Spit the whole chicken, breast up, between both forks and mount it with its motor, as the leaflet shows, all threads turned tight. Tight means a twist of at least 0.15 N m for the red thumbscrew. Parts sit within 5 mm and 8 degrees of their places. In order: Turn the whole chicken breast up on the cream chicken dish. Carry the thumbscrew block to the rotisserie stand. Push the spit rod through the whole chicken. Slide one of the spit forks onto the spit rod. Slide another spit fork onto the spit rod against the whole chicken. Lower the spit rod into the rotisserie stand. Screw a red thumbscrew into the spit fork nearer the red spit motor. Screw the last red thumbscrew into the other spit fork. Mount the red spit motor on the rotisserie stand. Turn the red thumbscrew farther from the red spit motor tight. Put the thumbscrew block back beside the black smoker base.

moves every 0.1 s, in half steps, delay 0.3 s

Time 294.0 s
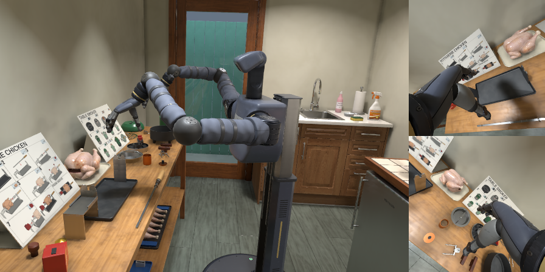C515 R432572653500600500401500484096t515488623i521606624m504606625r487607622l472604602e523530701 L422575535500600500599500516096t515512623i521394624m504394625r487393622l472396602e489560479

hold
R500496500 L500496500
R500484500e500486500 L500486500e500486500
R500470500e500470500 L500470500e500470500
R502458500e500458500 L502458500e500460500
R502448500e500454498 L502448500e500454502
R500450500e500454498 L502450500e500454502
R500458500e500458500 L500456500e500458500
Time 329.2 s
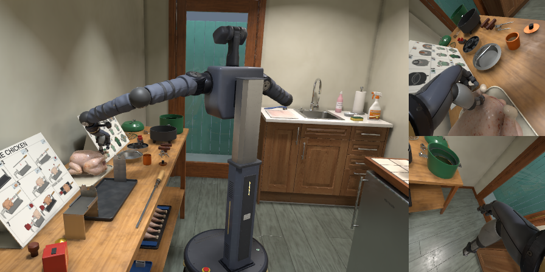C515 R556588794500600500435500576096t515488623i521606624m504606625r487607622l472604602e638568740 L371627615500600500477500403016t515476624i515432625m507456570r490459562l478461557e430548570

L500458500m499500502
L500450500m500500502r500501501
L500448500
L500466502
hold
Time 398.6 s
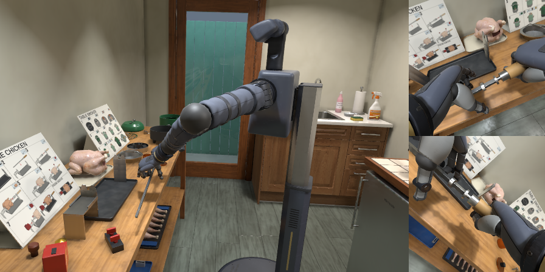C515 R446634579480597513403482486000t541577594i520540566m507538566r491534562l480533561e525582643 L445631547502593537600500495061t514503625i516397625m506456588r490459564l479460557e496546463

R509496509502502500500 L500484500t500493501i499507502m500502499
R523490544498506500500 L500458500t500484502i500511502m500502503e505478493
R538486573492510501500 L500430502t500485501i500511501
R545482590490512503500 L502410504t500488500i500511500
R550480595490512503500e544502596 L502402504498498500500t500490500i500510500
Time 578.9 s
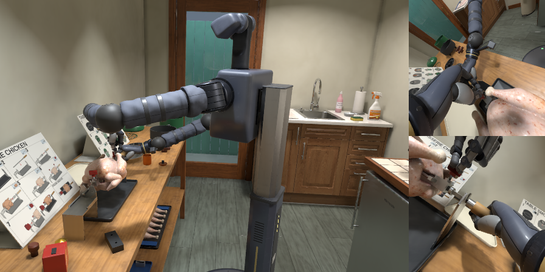C515 R397634586442579480421440488000t547577589i520538568m506536567r491534561l480532558e508589640 L405608560500600500451500413000t517458622i516441626m506456574r490459566l478461559e428550474

L486504501498536502500t486523503
L486504501498536502500t487525503
L486504501500536500500t488527503e490494539
L486506501500536500500t489529504
L486506501498536502500t490530504
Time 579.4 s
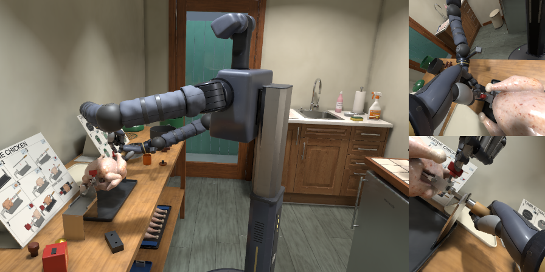C515 R397634586442579480421440488000t547577589i520538568m506536567r491534561l480532558e508588640 L405608560500600500425500434000t512456621i516441626m506456574r490459566l478461559e426552482

L486506501498536502500t491532504e492494541
L486506501500536502500t492533503e490488541
L486506501500536502500t493534503
L484506502498536502500t494535503
L484506502498536502500t495536503
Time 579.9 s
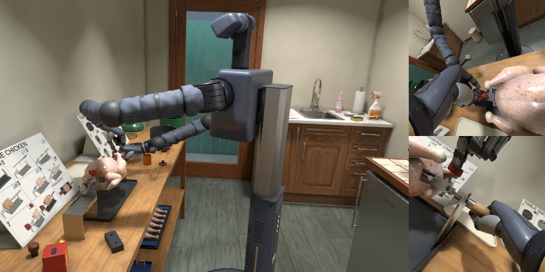C515 R396634586442579480421440488000t547577589i520538568m506536567r491534561l480532558e508588640 L405607560501600500407501463000t512458622i516441626m506456574r490459566l478461559e424550492

L486506501500536502500t496537503
L486506499500536502500t497536503
L486504499498536502500t500535503
L488504497498534502500t504530502
L496502500500536500500t507499500
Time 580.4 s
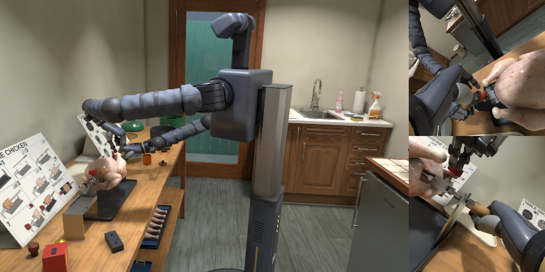C515 R396634587443579480421440488000t547577589i520538568m506536567r491534561l480532558e508588640 L405608560501600501400501497000t510461623i516441626m506456574r490459566l478461559e423549501

L500500500498536500500t505478499i500503499e499490528
L498500500498536502500t504475498
L498502502500536502500t502482498i501505498e500488518
L498500500500526500500t501489498
L498500500t501489498i501508498
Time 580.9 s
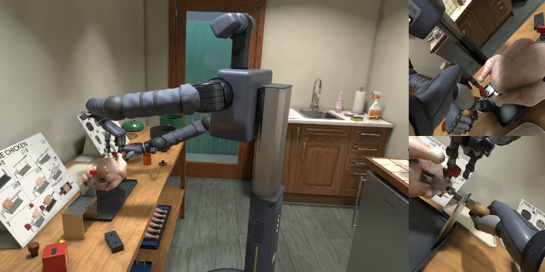C515 R397633587441578480422438489000t546577589i520538568m506537567r491534562l480532559e510590640 L403608560500600500405500531022t513484626i515437627m506456574r490459566l478461559e423548509

Lt502488498i502510498
Lt502488497i502511497
Lt502489498
L500500498498496502500t503489498i501508498
L500500496498470502500t503489497
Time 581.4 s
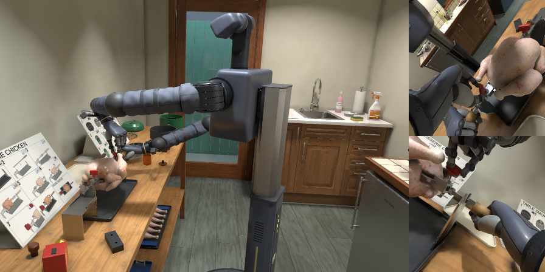C515 R397633586440578480422438489000t546577589i520538568m506537567r491534562l480532559e510591639 L403608560500600500412500547008t514470625i515438626m506456574r490459566l478461559e423546512

L498498496500444500500e499502466
L500492496500436500500
L500482496500436500500t505490498
L502476498500422500500t506491498
L502476498500406500500i500502499e507492409
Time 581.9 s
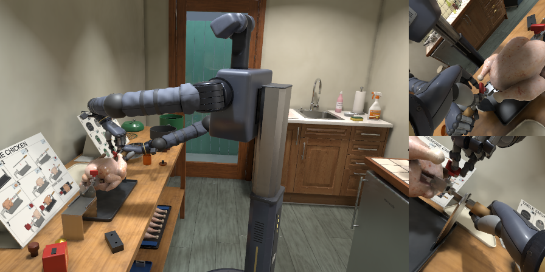C515 R397633586440578480423438489000t546577589i520539569m506537567r491534562l480532559e510591639 L403608560500600500404499528002t513467624i516443625m506456574r490459566l478461559e423547508

L504484498500398500500t506493498i500498500e512492400
L502492502502396500500t501502500i499495501e521498395
L500496504502396500500t498506501e526496401
L500498504502396500500t497507502
L502498504502402500500i500498501
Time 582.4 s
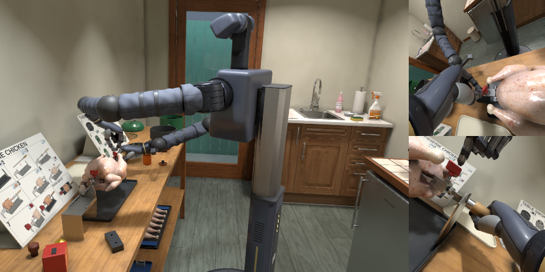C515 R397633586440577480423437489000t546577589i520538569m506537567r491534562l480532559e511591639 L402604560499600499412499453000t517459623i516445624m506456574r490459566l478461559e424546489

L502498502502408502500
L500496504502416502500t500501500e521476452
L502496504502424500500
L502498504502430500500
L502500504500430500500e509510485
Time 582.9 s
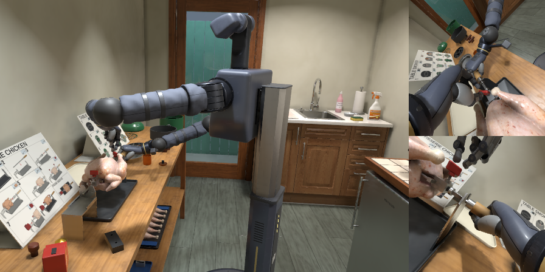C515 R397633586440577480423437489000t546577589i520538569m505537567r491534562l480532559e511591639 L402604559499600499485498401002t515465624i516440626m506456574r490459566l478461559e430544467

L500500504500426500500e507540493
L498500502500422502500e505556506
L498500502500412502500e496554524
L498498502500402500500
L498498502500396502500
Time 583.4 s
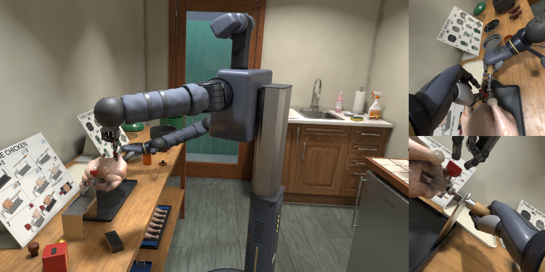C515 R397633586440577480423437489000t546577589i520538569m505537567r491534562l480532559e511591639 L403604560500600499552499414003t515466624i516440626m506456574r490459566l478461559e433545462

L500500504500402502500
L500504504498436500500
L502512502498472500500
L502518500498494500500
L502520500498506500500
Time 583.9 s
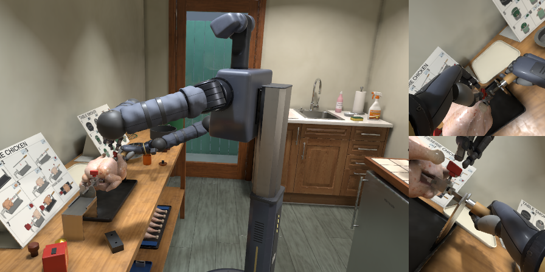C515 R397633586440577480423437489000t546577589i520538569m505537567r491534562l480533559e511591639 L402604560499600501599501486003t515466624i516440626m506456574r490459566l478461559e429556475

L500516502498516500500
L502516502498520498500e502492484
L502516502498514498500
Lt499499500i500501500
L500502502500502498500
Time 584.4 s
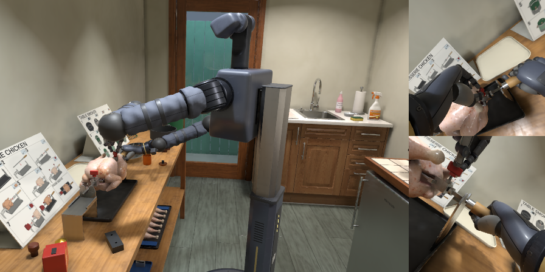C515 R397633586440577480423437489000t546577589i520538569m505537567r491534562l480532559e511591639 L402606560498600500600502493003t515466624i516440625m506456574r490459566l478461559e429558477

Lt498498500
Li500502499
L500502502500502500500
L500502504500514500500
L503502506500528500500
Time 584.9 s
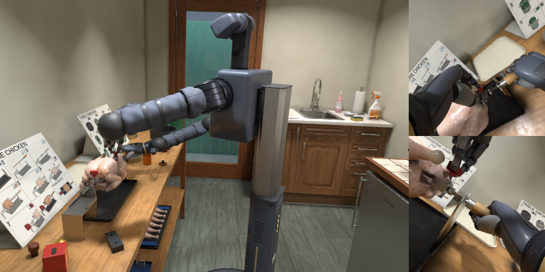C515 R397633586440578480423438489000t546577589i520538569m505537567r491534562l480532559e510591639 L402608560499600500599500487004t516467625i516439626m506456574r490459566l478461559e429557475

L502500504500536500500t499497499i500502500
L500500504500536500500t499497499
L500500504500536500500
L500500504500536500500
L500500502500534500500t498496499i500503499
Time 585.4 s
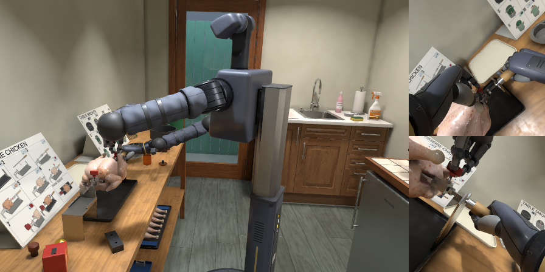C515 R397633586440578480423438489000t546577589i520538569m505537567r491534562l480532559e510591639 L402608560500600500595500469004t515467625i516440625m506456574r490459566l478461559e430556471

L500500502500534500500i500504499
L498500502500536500500
L498500500500536500500t497495498i501505498
L498502500500536500500i501505498e505484485
L498502500500534500500t496494498i501505498
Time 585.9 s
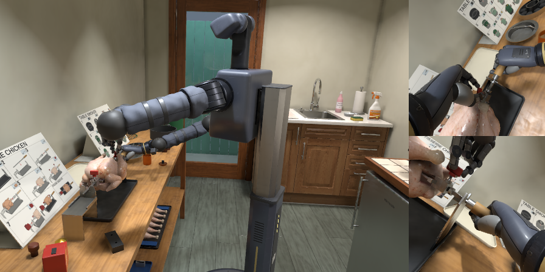C515 R397633586440578480423438489000t546577589i520538569m505537567r491534562l480532559e510591639 L403608560500600500580500440005t516468625i515438626m506456574r490459566l478461559e433554466

L498500500500534500500
L498500498500536500500
L496500498500536500500t494494499i500505499
L496500498500532500500
L496500500498524500500t492495498i500506499
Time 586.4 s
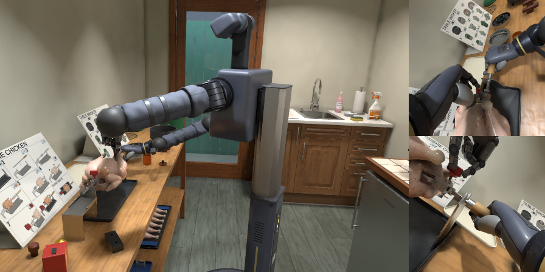C515 R397633586440578480422438489000t546577589i520538569m506537567r491534562l480532559e510591639 L403608561500600500555500417004t517467624i516440625m506456574r490459566l478461559e433551463

L494502501498518500500
L494500501500514500500t491496498i501505499
L494500499500512500500t490496498
L492500501500510500500t490497498i500499500
L492500501498510500500t489498499i499496501
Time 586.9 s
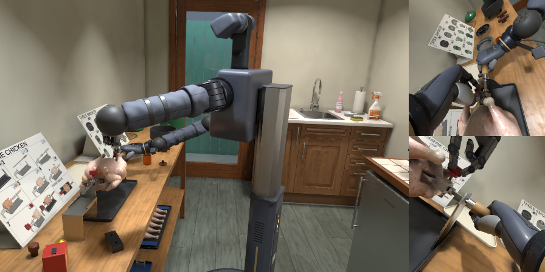C515 R397633586441578480422438489000t547577589i520538568m506537567r491534562l480532559e510590640 L403608561500600500532500405000t518465624i516443625m506456574r490459566l478461559e433550462

L492500501498512502500t488499499
L492500501500512502500
L492500501500512500500t487500498
L492500501498512500500t486500498i500499500
L490500501498512502500
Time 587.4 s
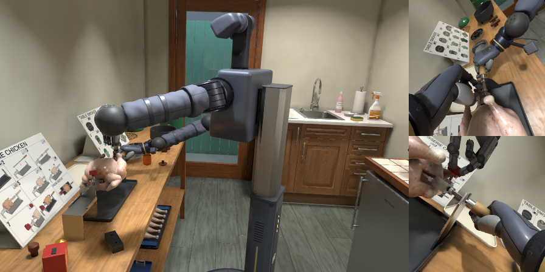C515 R397634586442579480422439489000t547577589i520538568m506537567r491534562l480532558e509589640 L404608560500600500521500402000t518464624i516442625m506456574r490459566l478461559e433550463

R500500502494500503500 L498500502500500500500t485501499
Lt485501499
R500498500 Lt487502499
Rt498509490i500502495m500503497 L492500501t489502499
Rt499510488i500501494r498503498
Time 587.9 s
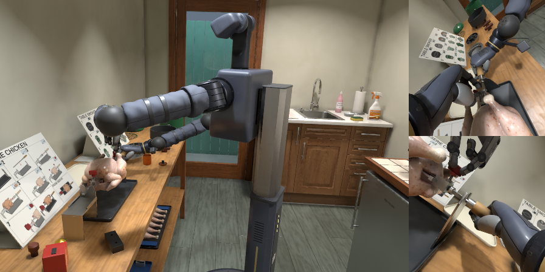C515 R397634586443580483420441488000t547578588i520539568m506537567r491534562l480532559e507587641 L404608561501600500514500401000t515464623i516441625m506456574r490459566l478461559e433550463

Ri499501493m499503497 Lt490502500
Ri500500492 L486500497498512502500t491502500
R502498502490498505500m499504498 L477500494498526502500
Rm499505499r499504498 L477500494498534502500t491502499
L484500498500538502500t488503499
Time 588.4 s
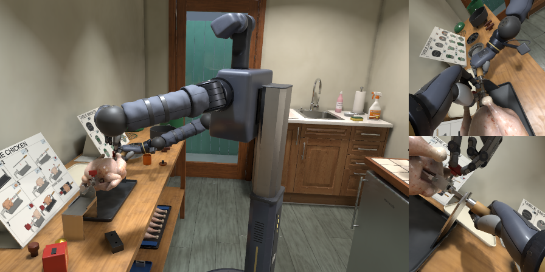C515 R397634586443580482421441488000t548578588i520539568m506536566r490534561l480532559e508588640 L405608561501600500513500401001t513465624i516441625m506456574r490459566l478461559e433550463

L486500499500538502500t485505500
L486500499500536502500
L486500499498536502500t482506500
L486502499498538502500t481507499
L486502501500538502500t480509499
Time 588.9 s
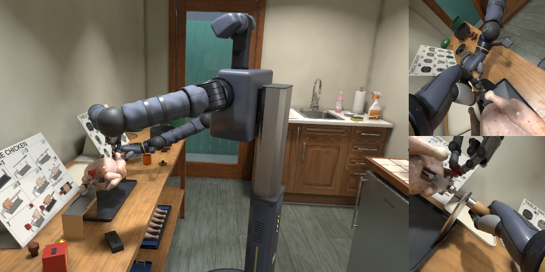C515 R397634586444581482420442488000t549578588i520539568m505537566r490534561l480532558e507586641 L403608560500600500481500402000t520463624i516441625m506456574r490459566l478461559e431552467

L486502501500536502500t479511500e487500531
R502496500 L486502499498536500500t480514501e487498533
L486502499498538500500t481517501e488498535
L486502499498538500500t482519502
L486502499498536502500t483522502
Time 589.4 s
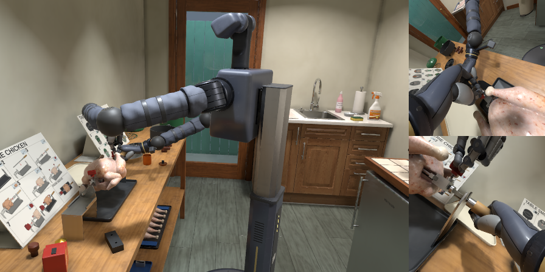C515 R397634586445581483419442488000t549578587i520539568m505537566r490534561l480532558e506586641 L403608560500600500449500414000t516457622i516441625m506456574r490459566l478461559e429553474

L488504499500536502500t484524503
L488504499498536500500t486527503
L488504499498536500500t488528503
L488506499498536500500t490530503
L488506499498536502500t491531503
